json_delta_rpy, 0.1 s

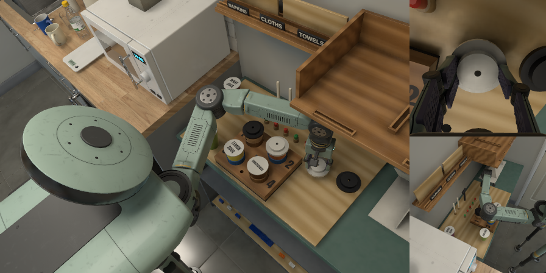R 695 -162 59, 2 0 -100, 36 -93 1, 53. Base. Camera 153 -484 1128, 27 55 -79, 72 -66 -21

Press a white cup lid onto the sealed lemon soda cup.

{"arm": {"position": {"x": -18.0, "y": 4.7, "z": 13.5}, "rotation": {"roll": -0.1, "pitch": -1.6, "yaw": 0.8}, "grip": 0.36}}
